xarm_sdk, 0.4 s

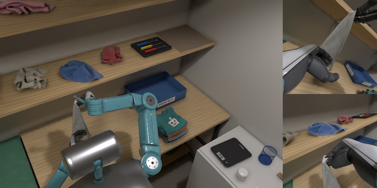R 518 -93 423, 59 47 -66, 63 -78 0, 0, tips 15 44 123, 22 51 126, 4 44 124. L 442 -95 243, 23 -94 -26, -97 -24 0, 47, tips 15 -16 124, 21 -77 125, 4 -78 125. Base. Camera -441 179 1311, 63 -43 -65, -54 -84 4
right.set_servo_cartesian([518.2, -93.4, 423.0, -179.9, -49.0, 38.7])
right.set_gripper_position(0)
right.move_thumb(15.2, 43.8, 123.5)
right.move_index(21.6, 50.7, 125.8)
right.move_middle(4.0, 43.6, 124.1)
left.set_servo_cartesian([441.8, -95.0, 243.4, -179.4, -74.7, -76.8])
left.set_gripper_position(412)
left.move_thumb(15.2, -16.0, 124.1)
left.move_index(21.0, -77.5, 125.4)
left.move_middle(3.7, -77.7, 124.9)
base.move(0.0, 0.0, 0.0)

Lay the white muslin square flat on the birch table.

right.set_servo_cartesian([518.2, -93.2, 423.2, -179.8, -49.0, 38.6])
right.move_thumb(20.0, 75.1, 106.1)
right.move_index(18.1, 24.6, 112.5)
right.move_middle(5.4, 35.2, 118.3)
left.set_servo_cartesian([442.0, -95.1, 243.5, -179.4, -74.7, -76.9])
left.set_gripper_position(330)
left.move_thumb(15.2, -21.0, 124.1)
left.move_index(21.0, -72.4, 125.4)
left.move_middle(3.7, -73.7, 124.9)
